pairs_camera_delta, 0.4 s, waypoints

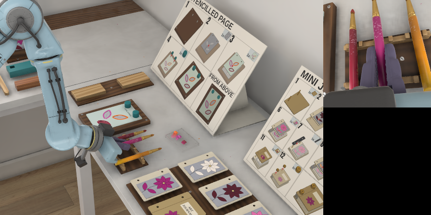R -106 99 1414, 73 18 66, 49 53 -69, 10. Camera 935, 2 -81 -58

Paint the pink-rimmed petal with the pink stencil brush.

position x=+28 y=-29 z=-6 rotation rx=-8.2 ry=-6.0 rz=+9.4 grip=-10
